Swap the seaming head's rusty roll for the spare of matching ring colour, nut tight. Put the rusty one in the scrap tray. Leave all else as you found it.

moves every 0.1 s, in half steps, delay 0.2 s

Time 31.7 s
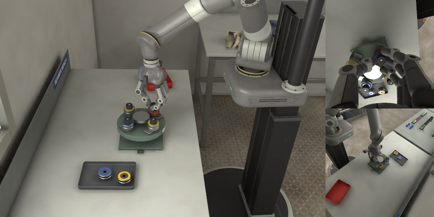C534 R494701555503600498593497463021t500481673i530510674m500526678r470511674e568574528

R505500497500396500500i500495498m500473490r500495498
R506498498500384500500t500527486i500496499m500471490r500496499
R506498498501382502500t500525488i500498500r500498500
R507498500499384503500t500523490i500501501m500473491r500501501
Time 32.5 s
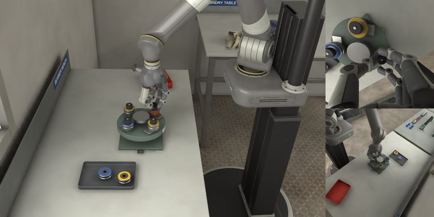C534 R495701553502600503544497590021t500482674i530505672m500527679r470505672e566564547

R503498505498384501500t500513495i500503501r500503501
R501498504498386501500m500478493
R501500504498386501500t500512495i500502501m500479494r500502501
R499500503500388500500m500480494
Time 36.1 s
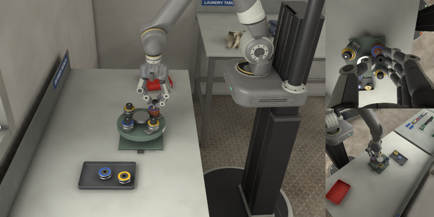C534 R499694548503600499597497475022t500478676i530515677m500524679r470515677e564558578

R550504434499576498500t500512496m500485495
R546506436499574498500i500497499m500484495r500497499
R546508439499574498500t500512496
R543522445500574500500
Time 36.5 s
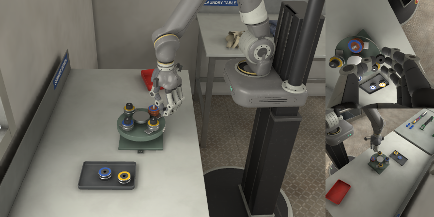C534 R510695533502600498567497426022t500479676i530513676m500524679r470514676e568557572

R532538455500572500500t500510496i500501500m500485495r500500501
R526550463497574499500t500509497r500501501
R522564468497576499500t500507498i500502501r500502501e479518449
R519574475498576501500m500486495e472524439
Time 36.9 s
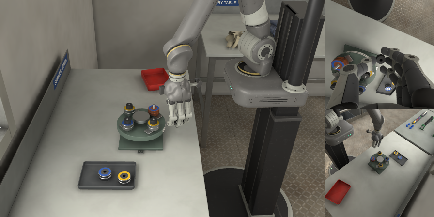C534 R518701521501600497517497402022t500479676i530512676m500525680r470512676e567558565

R517578479500572500500t500506498m500486496r500502500e470530436
R514580481500568500500i500501500m500487496e470536433
R512572485498554501500t500506498
R507554493498530501500
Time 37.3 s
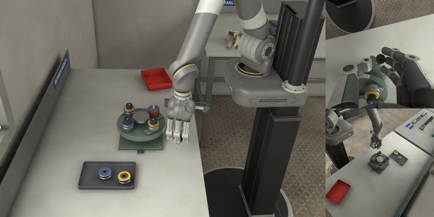C534 R522718516499600497461497408022t500479676i530513677m500524679r470514677e560565550

R502534499498512501500t500507497m500486495
R500520500498504501500t500508497r500499500
R502512499t500505499m500492498
Rt500501500m500499500r500501500
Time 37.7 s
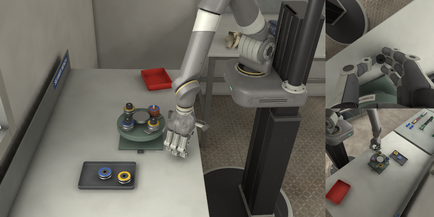C534 R523729514498600497443497418022t500478676i530514676m500524679r470515677e556570544

R500502500t500499500i500501500m500502500r500502500
Rt500497500i500503500m500503500r500504500
Rt500496500i500505500m500503499r500505500
Rt500492500i500509500m500505499r500508500
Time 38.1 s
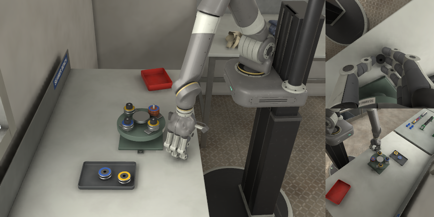C534 R523729514498600497443496418025t500478676i530514676m500526680r470515677e556570544

R501502502t500482500i500518501m500512499r500517501
Rt500473499i500522501m500515499r500521501
Rt500473499i500517501m500510499r500517501
Rt500478499i500510501
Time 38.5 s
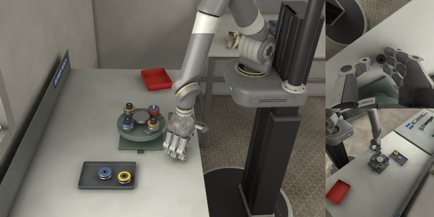C534 R523729514498600497443496418042t500469675i530528677m500535679r470528677e555570544

Rt500486499
R501496502t500489499i500506500m500504500r500506500
R500482500500498500500t500496500i500505500
R498458504500490500500t500506501
